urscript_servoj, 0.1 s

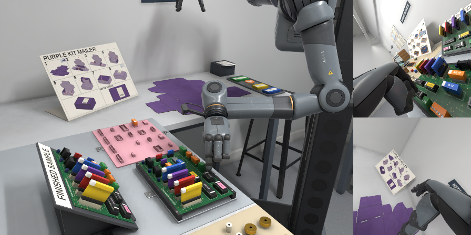R joints 49 74 -17 116 -110 93 -136, 507 -197 1239, 0 0 -100, 100 0 0, 96, tips 17 -13 122, 29 106 123, 6 107 125, -18 107 121. L joints -26 13 9 111 -44 -92 95, 257 565 910, -10 40 -91, 25 -88 -41, 0, tips 23 -43 81, 23 -45 123, 6 -44 75, -13 -40 67. Torso joints 755. Base. Camera 159 1225 1342, 26 -88 -41, -96 -28 0
servoj([0.8616, 1.2911, -0.3054, 2.0298, -1.9133, 1.6250, -2.3784]) # right
rq_move(0) # right
set_thumb([0.017, -0.013, 0.122]) # right
set_index([0.029, 0.106, 0.123]) # right
set_middle([0.006, 0.107, 0.125]) # right
set_ring([-0.018, 0.107, 0.121]) # right
servoj([-0.4585, 0.2243, 0.1623, 1.9293, -0.7643, -1.6045, 1.6590]) # left
rq_move(255) # left
set_thumb([0.023, -0.043, 0.081]) # left
set_index([0.023, -0.045, 0.123]) # left
set_middle([0.006, -0.044, 0.075]) # left
set_ring([-0.013, -0.040, 0.067]) # left
set_torso([0.755])
set_base([0.000, 0.000, 0.0000])

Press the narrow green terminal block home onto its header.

servoj([0.8610, 1.2908, -0.3058, 2.0306, -1.9140, 1.6246, -2.3777]) # right
servoj([-0.4585, 0.2245, 0.1638, 1.9343, -0.7640, -1.6071, 1.6549]) # left
set_thumb([0.023, -0.044, 0.081]) # left
set_index([0.023, -0.046, 0.123]) # left
set_base([0.000, 0.000, 0.0002])
